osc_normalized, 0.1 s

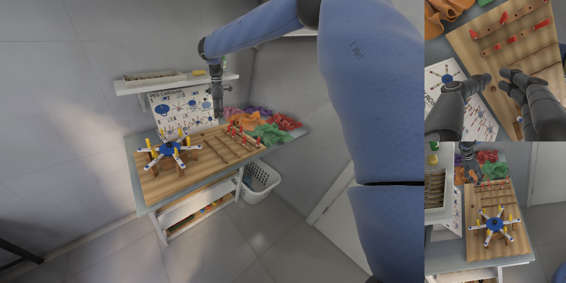R 908 -186 160, -8 -5 -100, -99 13 7, 13, tips 0 -19 176, 15 17 178, -15 17 178. Base. Head -10 35. Camera 143 -18 516, 80 -14 -58, -17 -99 0

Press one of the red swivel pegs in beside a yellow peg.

[0.067, -0.120, -0.032, -0.005, -0.011, -0.050, 0.83, 0.000, 0.000, 0.000, 0.000, 0.000, 0.000, 0.000, 0.000, 0.000, 0.000, 0.000, 0.000, 0.000, 0.000]
